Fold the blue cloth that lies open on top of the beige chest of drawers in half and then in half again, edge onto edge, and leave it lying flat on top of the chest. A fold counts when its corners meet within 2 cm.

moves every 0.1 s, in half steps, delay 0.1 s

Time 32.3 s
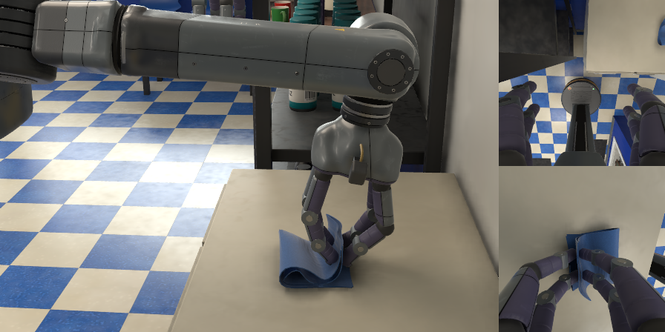C522 R525607447483598502402483510000t522484675i522504675m478508678r478491677e431534442 L485553543500600500488500401152t522588676i522412676m478412676r478588676e448504641

R495504496500504500500
R491504497500506500500
R486504497499506498500
R487506499497506499500
R492506498498506501500
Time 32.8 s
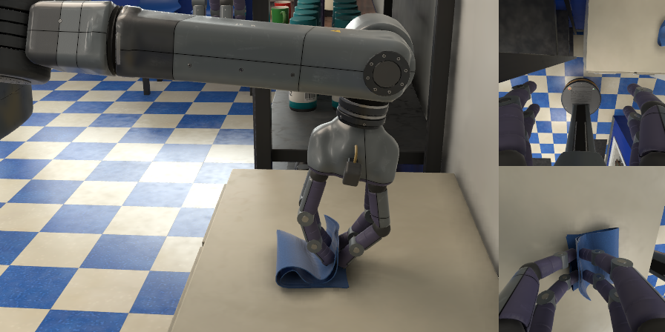C522 R523607447483599503402483514000t522484675i522504675m478508678r478491677e428534440 L485553543500600500488500401152t522588676i522412676m478412676r478588676e448504641

hold
hold
R499504498500500500500
hold
R496494498
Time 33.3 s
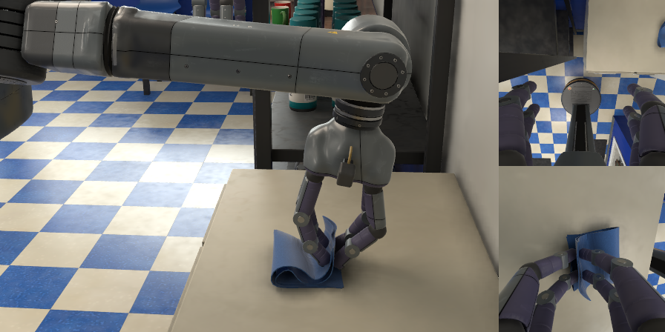C522 R523608447483599503403483516000t522484675i522504675m478508678r478491677e428534440 L485553543500600500488500401152t522588676i522412676m478412676r478588676e448504641

R493484497
R487482499
R482484503
R479494505
R480504502
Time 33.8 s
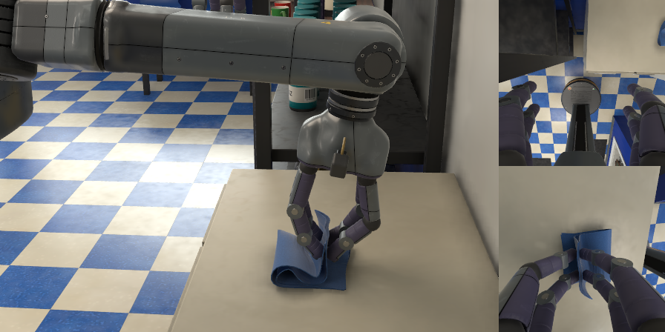C522 R520604447483599503403483516000t522484675i522504675m478508678r478491677e425532437 L485553543500600500488500401152t522588676i522412676m478412676r478588676e448504641

R487506502
hold
hold
hold
R503500501499494498500m500465479
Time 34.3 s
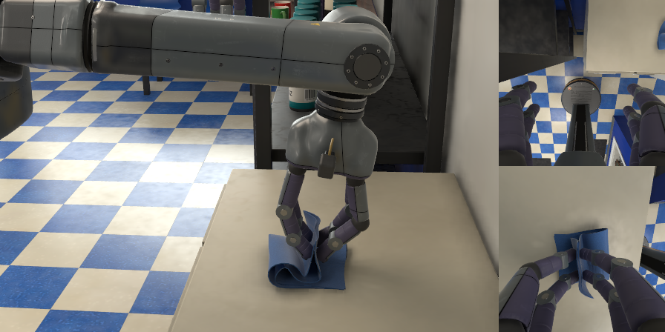C522 R518605447483599503403483516000t522484675i522504675m478508678r478491677e423532435 L485553543500600500488500401152t522588676i522412676m478412676r478588676e448504641

R506502498499490496500t500511495i500483489m500476486r500524487
R509502499501492494500t500496499i500507498m500501495r500499496
R512504499501496494500t500485501i500526500m500521498r500480498
R513502498498500494500t500482502i500529501m500525499r500475499
R516500499498500494500m500522501r500478501
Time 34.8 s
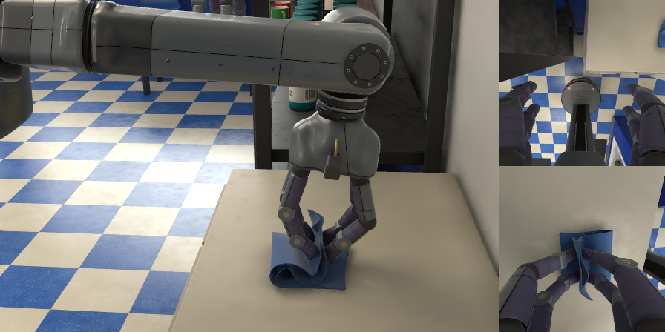C522 R520606447487599502401487511024t522475675i522518675m478518675r478482675e423532435 L485553543500600500488500401152t522588676i522412676m478412676r478588676e448504641

R519498499498500494500t500496501i500509501m500510501r500490501e505494507
R518498497499500496500m500502500r500498500e506494508
R516494499501500494500
R516492499500500493500r500501500
R513480498498500494500
